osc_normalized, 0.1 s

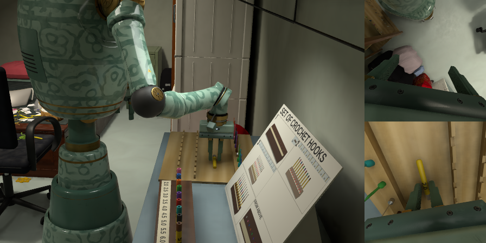R 286 -403 29, 0 1 -100, -75 66 1, 18. L 300 211 20, 0 0 -100, 0 100 0, 110. Base. Camera -597 -1326 566, 59 74 -31, 78 -62 2

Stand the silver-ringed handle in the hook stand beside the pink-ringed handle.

[0.010, 0.009, 0.031, -0.092, 0.082, -0.003, 0.67, 0.000, 0.000, 0.000, 0.000, 0.000, 0.000, -1.00, 0.000, 0.000, 0.000]
